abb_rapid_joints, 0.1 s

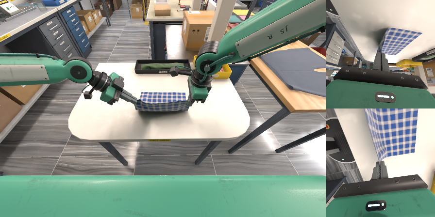R joints 143 21 -142 125 -57 41 159, 458 -112 107, 8 8 -99, 100 -1 8, 2. L joints 117 57 -121 127 117 -38 141, 467 126 112, 7 -65 -76, 100 -1 10, 2. Torso joints 527. Base. Head 0 52. Camera 129 1 490, 61 0 -79, 0 -100 0
T_ROB_R: MoveAbsJ [142.7,20.6,-142.3,125.3,-57.4,40.8,159.0], vmax, fine, tool0;
T_ROB_R: g_MoveTo 1.9;
T_ROB_L: MoveAbsJ [117.5,57.0,-121.3,127.2,116.7,-37.7,141.3], vmax, fine, tool0;
T_ROB_L: g_MoveTo 1.9;
Set_torso [526.5];
Set_base [0.0,0.0,0.0];
Set_head [0.0,52.0];

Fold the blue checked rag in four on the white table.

T_ROB_R: MoveAbsJ [138.6,23.1,-139.8,119.3,-51.8,47.7,151.9], vmax, fine, tool0;
T_ROB_R: g_MoveTo 0.0;
T_ROB_L: MoveAbsJ [114.9,55.0,-118.5,121.5,124.1,-42.3,137.9], vmax, fine, tool0;
T_ROB_L: g_MoveTo 0.0;
Set_base [0.0,0.1,0.0];
